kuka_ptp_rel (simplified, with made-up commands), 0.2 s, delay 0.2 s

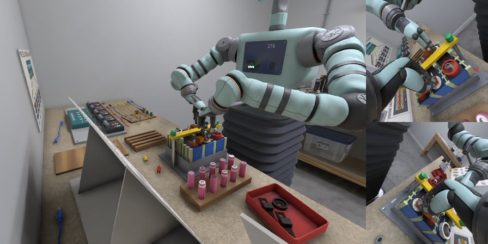R joints 40 37 -43 110 102 -90 -6, 370 -53 124, -1 -1 -100, -6 100 -1, 1, tips 11 29 104, 15 49 105, 5 37 58. L joints 47 37 -46 101 100 -82 -7, 424 51 124, 0 1 -100, -7 100 1, 1, tips 13 -30 104, 13 -50 105, 6 -37 57. Torso joints 353. Base. Camera 831 476 378, -55 -76 -34, -81 58 2

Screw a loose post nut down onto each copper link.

R: PTP_REL {A1 -2.66, A2 -3.96, A3 -1.52, A4 5.71, A5 -15.26, A6 -12.00, A7 32.15}
R: GRIP(0.0)
R: SET_middle({middle_x 0.0, middle_y 0.1, middle_z -1.5})
L: PTP_REL {A1 6.87, A2 -5.01, A3 -4.32, A4 -11.59, A5 14.61, A6 -16.98, A7 -16.09}
L: GRIP(0.0)
L: SET_thumb({thumb_x 1.0, thumb_y -0.8, thumb_z -0.5})
L: SET_middle({middle_x 0.1, middle_y -0.1, middle_z -1.3})
